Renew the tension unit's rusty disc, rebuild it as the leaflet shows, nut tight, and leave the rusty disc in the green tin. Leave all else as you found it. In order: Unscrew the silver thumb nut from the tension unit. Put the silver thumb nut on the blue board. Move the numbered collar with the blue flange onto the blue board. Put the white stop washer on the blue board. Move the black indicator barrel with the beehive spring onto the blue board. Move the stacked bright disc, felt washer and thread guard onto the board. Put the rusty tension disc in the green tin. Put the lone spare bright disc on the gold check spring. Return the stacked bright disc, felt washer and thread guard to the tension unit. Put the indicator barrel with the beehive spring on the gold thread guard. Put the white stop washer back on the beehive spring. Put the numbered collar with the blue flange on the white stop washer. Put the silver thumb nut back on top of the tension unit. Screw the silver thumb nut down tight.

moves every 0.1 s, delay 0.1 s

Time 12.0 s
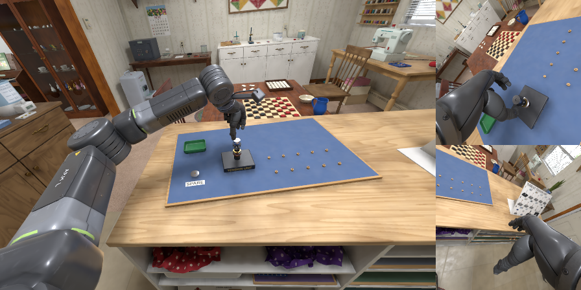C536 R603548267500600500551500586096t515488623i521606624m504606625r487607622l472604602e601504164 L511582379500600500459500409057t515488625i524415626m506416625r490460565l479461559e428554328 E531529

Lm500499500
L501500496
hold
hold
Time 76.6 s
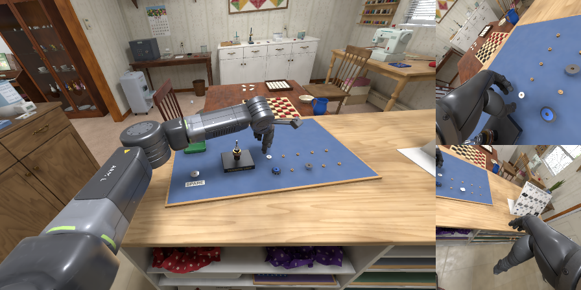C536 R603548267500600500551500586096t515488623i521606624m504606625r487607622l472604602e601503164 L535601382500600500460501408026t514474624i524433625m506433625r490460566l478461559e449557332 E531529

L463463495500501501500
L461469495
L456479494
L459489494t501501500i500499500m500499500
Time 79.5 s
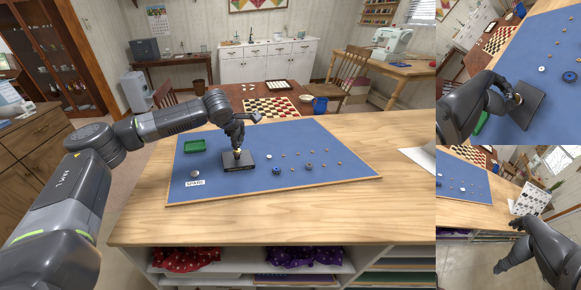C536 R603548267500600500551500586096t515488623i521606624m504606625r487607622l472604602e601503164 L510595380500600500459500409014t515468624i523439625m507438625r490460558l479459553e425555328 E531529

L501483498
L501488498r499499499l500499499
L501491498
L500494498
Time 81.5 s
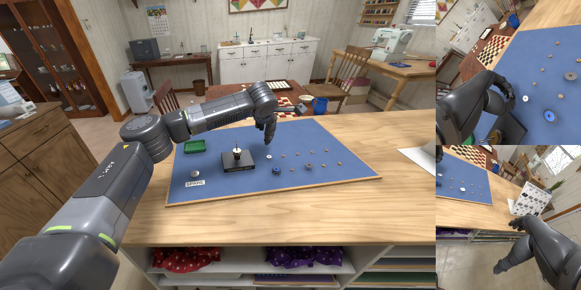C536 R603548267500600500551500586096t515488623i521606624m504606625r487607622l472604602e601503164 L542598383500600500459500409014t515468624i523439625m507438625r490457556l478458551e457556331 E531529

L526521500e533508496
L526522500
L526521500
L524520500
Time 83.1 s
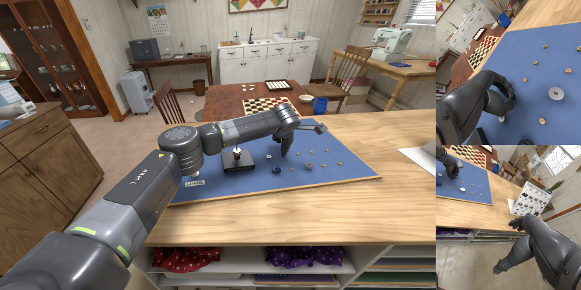C536 R603548267500600500551500586096t515488623i521606624m504606625r487607622l472604602e601503164 L557614384500600500459500409014t515467624i524438625m506439625r490457556l478458551e474563328 E531529

L499506498
hold
hold
hold
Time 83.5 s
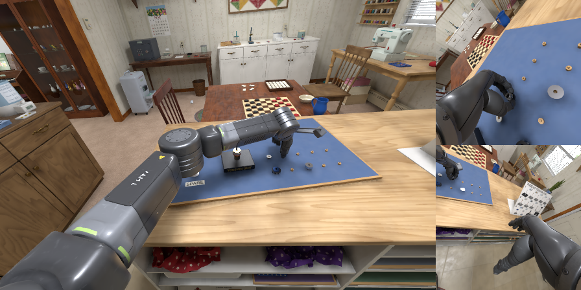C536 R603548267500600500551500586096t515488623i521606624m504606625r487607622l472604602e601503164 L557615384500600500459500409013t515467624i524438625m506439625r490457556l478458551e473563328 E531529

Lt500497499i500502499m500502499
L500500497500499500500t500499500i500501500m500501500
Lt500501500i500499500m500499500
Lt500501500i500498500m500498500
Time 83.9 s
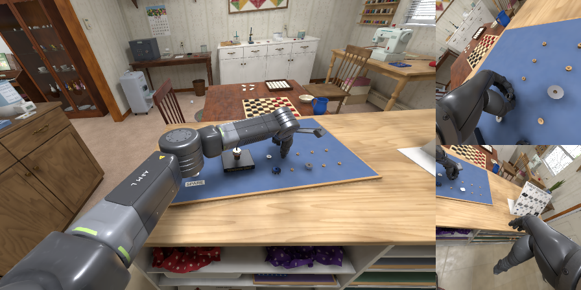C536 R603548267500600500551500586096t515488623i521606624m504606625r487607622l472604602e601503164 L557615384500600500460500408015t515469624i524438625m506438625r490457556l478458551e474563328 E531529

Lt500502500i500497500m500497500
Lt500502500i500497500m500497500
Lt500504500i500496500m500495500r500501502l500501501
Lt500504500r500502506l501502505
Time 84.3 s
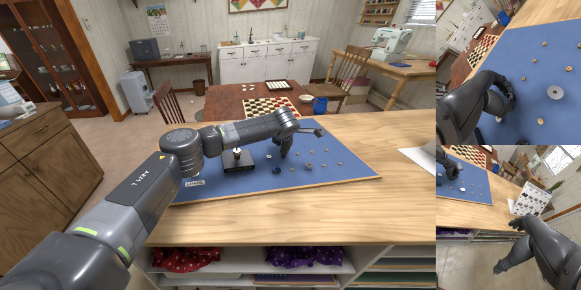C536 R603548267500600500551500586096t515488623i521606624m504606625r487607622l472604602e601503164 L557615384500600500460500408022t515471624i524434625m506434625r490457556l478458551e474563328 E531529

Lt500504500i499497500r500501504l500501503
L499495498r500503504l501501505
L499487498m501499500r500502504l501501504
L495476497
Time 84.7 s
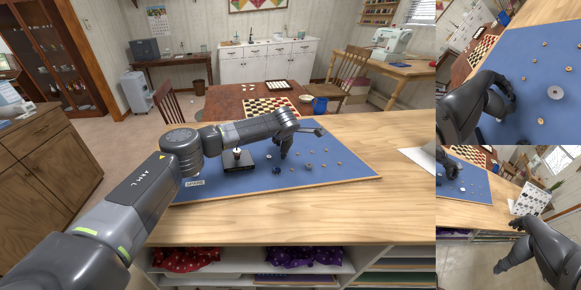C536 R603548267500600500551500586096t515488623i521606624m504606625r487607622l472604602e601503164 L557613384500600500460500408028t515475624i523431625m506432625r490461562l479460557e474562328 E531529

L487467496l500500502e492484503
L474465496t500502500i500499500m500498500r500500502l500500501e479483506
L462468495e466485507
L455473494t500503500i500498500m500498500r500499501
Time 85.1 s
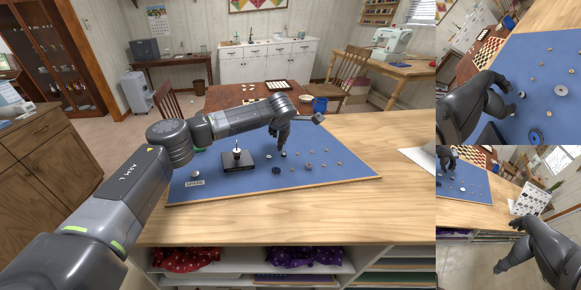C536 R603548267500600500551500586096t515488623i521606624m504606625r487607622l472604602e601503164 L549601383500600500460500408031t514476624i523430625m507430625r490461565l479461559e464556330 E531529

L452475494r500499501
L452476494i500498500m500498500
L452476493
L450480493500501500500t501502500i500498500m500498500
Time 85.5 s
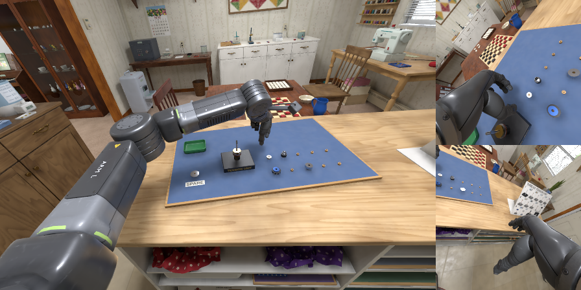C536 R603548267500600500551500586096t515488623i521606624m504606625r487607622l472604602e601503164 L530591382500600501460501408035t514478624i523428625m507428625r490460566l479461559e445553331 E531529

L450487493e457496494
L455493494i500498500
L465498495499500501500
L478499496
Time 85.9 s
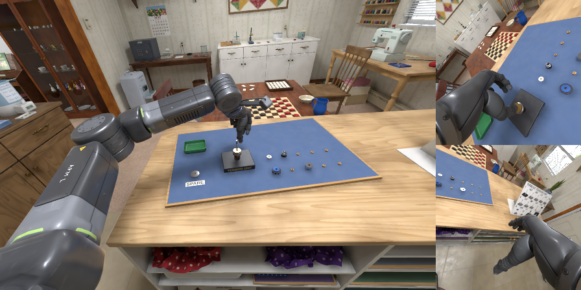C536 R603548267500600500551500586096t515488623i521606624m504606625r487607622l472604602e601503164 L513587380501600501460501409038t515480624i523426625m507427625r490460566l479461559e428552328 E531529

hold
L498500498
hold
hold
L500506498
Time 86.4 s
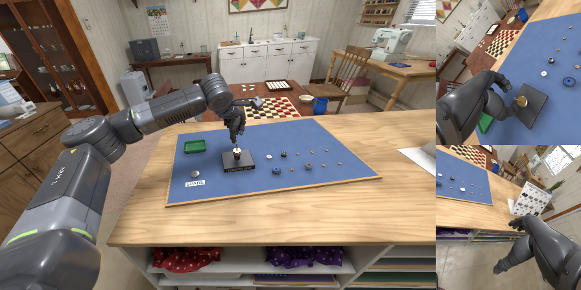C536 R603548267500600500551500586096t515488623i521606624m504606625r487607622l472604602e601504164 L510587380500600500459500409038t515480624i523426625m507427625r490460566l479461559e426552328 E531529

L500513498
L500523498
L500529499
L501530498
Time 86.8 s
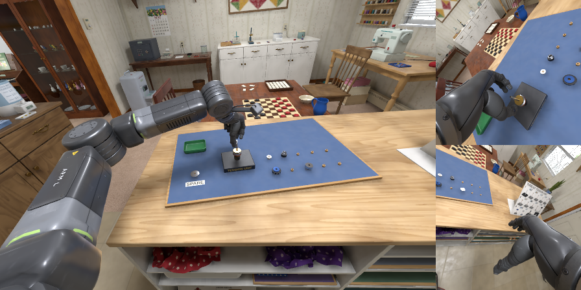C536 R603548267500600500551500586096t515488623i521606624m504606625r487607622l472604602e601504164 L510594380500600500460500409038t515480624i523426625m507427625r490460566l479461559e426555328 E531529

L501528498
L501522498
L500518498t500498500i500502500m500502500
L500511498t500496500i500508500m500505500
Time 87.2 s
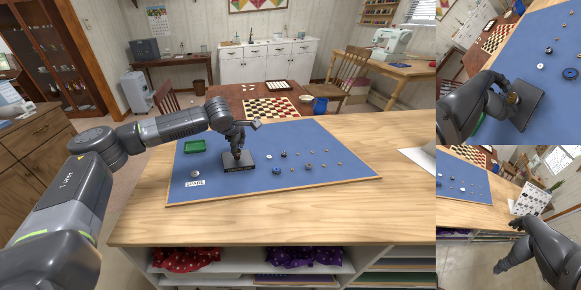C536 R603548267500600500551500586096t515488623i521606624m504606625r487607622l472604602e601503164 L510604380500600500460500409038t515479624i523426625m507427625r490460566l479461559e425559328 E531529

Li500504500
Lt500497500i500504500m500505500
Lt500497500i500504500m500505500
hold
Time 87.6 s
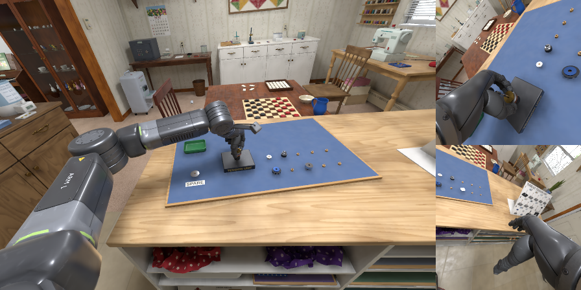C536 R603548267500600500551500586096t515488623i521606624m504606625r487607622l472604602e601503164 L510605380500600500459500409028t515476624i524432625m507433625r490460566l479461559e425560328 E531529

Lt499500500i500499500m499500500
Lt500496499i500501499m500502499r500500498l500500499
L500497498t500491498i499503499m500504498r500500497l500500497
L500489498t501490498i499504499m500505498r500500497l501500497
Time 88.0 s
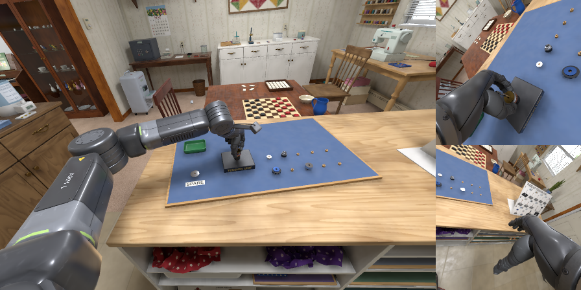C536 R603548267500600500551500586096t515488623i521606624m504606625r487607622l472604602e601503164 L510605380500600500460500409026t515474624i524433625m506433625r490460565l478461558e425559327 E531529

L500480498i499505499m500506498r500500497e506490502
L500474498t500491498r500500497l501499498
L500474498i500505499r500500497l501500498
L500476498r500500497l500500498
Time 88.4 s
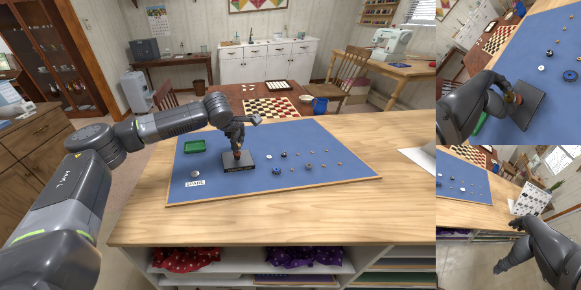C536 R603548267500600500551500586096t515488623i521606624m504606625r487607622l472604602e601503164 L510596380500600500460500409025t516474624i523434625m507434625r490460561l479460555e425555328 E531529

L500482498r500500497l500500498
L500488498
L501492498r500499498l500499498
L500493498
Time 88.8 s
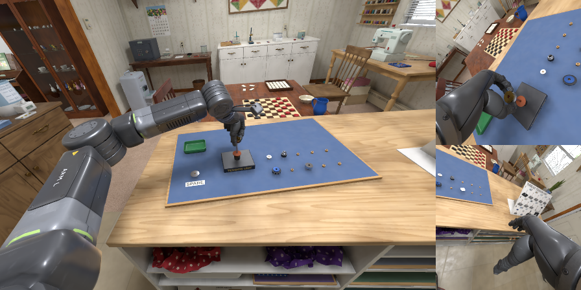C536 R603548267500600500551500586096t515488623i521606624m504606625r487607622l472604602e601503164 L510591380500600500460500409025t516474624i524434625m507434625r490460558l479460553e426554328 E531529

L500493498
L500492498r499499499l500499499
L505490497
L514489494
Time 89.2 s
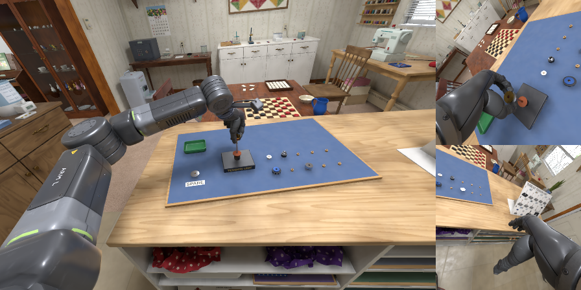C536 R603548267500600500551500586096t515488623i521606624m504606625r487607622l472604602e601503164 L511587380500600500460500409025t516474624i524434625m507434625r490459557l478459551e427552328 E531529

L522491491r500499499
L528495489
L530501489e529497506
L531506489e529499505
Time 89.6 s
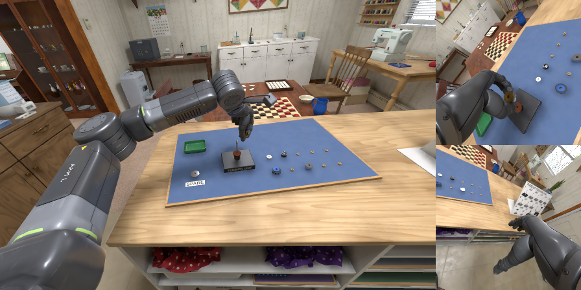C536 R603548267500600500551500586096t515488623i521606624m504606625r487607622l472604602e601503164 L521585376500600500459500409025t516474624i524434625m507434625r490458556l478459551e435551330 E531529

L529511490e527502504
L527515489
L526518490
L526519490
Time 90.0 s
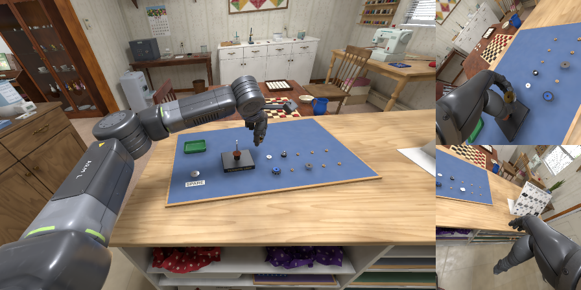C536 R603548267500600500551500586096t515488623i521606624m504606625r487607622l472604602e601503164 L531590373500600500460500409025t516474624i524434625m507434625r490458556l478459551e444552331 E531529

L526519490
L525519490
L525519491
L525520490
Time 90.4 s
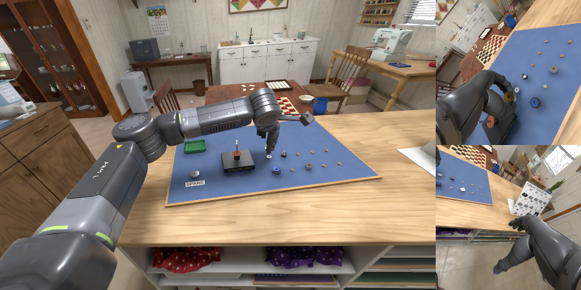C536 R603548267500600500551500586096t515488623i521606624m504606625r487607622l472604602e601503164 L541598370500600500459500409025t516474624i524434625m507434625r490458556l478459551e453555332 E531529

L525519491e525508498
L525519490e527507498
L525519491
L525519490
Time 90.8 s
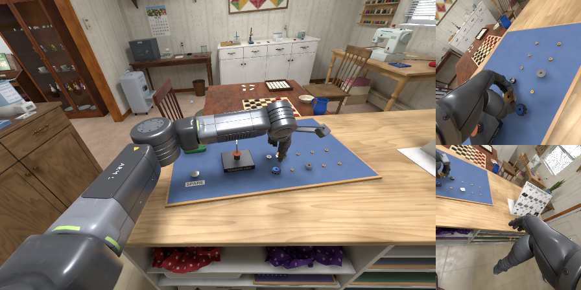C536 R603548267500600500551500586096t515488623i521606624m504606625r487607622l472604602e601503164 L551605367500600500460500409025t516474624i524434625m507434625r490458556l478459551e461557331 E531529

L523518491
L520516491
L515512493
L508506496
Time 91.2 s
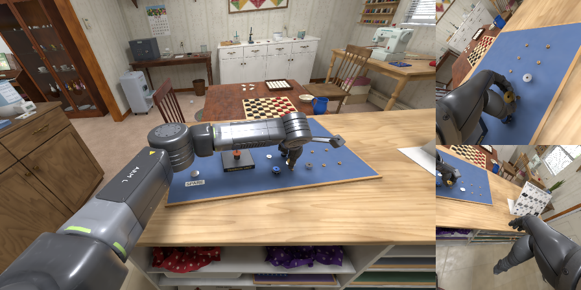C536 R603548267500600500551500586096t515488623i521606624m504606625r487607622l472604602e601503164 L559611364500600500460500409025t516474624i524434625m507434625r490458556l478459551e469561329 E531529

hold
hold
L499500498
L500501498
L500505498
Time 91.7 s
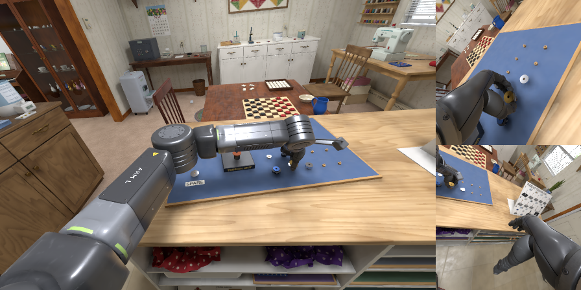C536 R603548267500600500551500586096t515488623i521606624m504606625r487607622l472604602e601503164 L559611364500600500460500409025t516474624i524434625m507434625r490458556l478459551e470561329 E531529

L500510498
L500512498
L500510498
L500506498
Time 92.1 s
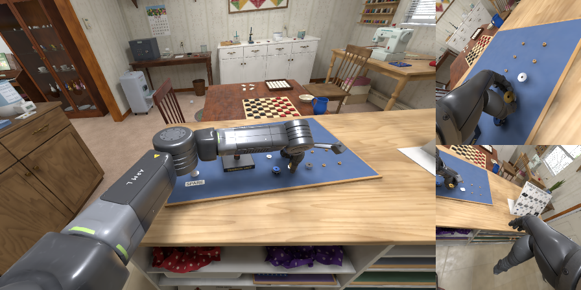C536 R603548267500600500551500586096t515488623i521606624m504606625r487607622l472604602e601503164 L559615364500600500460500409025t516474624i524434625m507434625r490458556l478459551e470563329 E531529

hold
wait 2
L500500499t500495499i500502499m500503499
L500500499500499500500t500501500i500501500m500501500
Li500499500m500499500
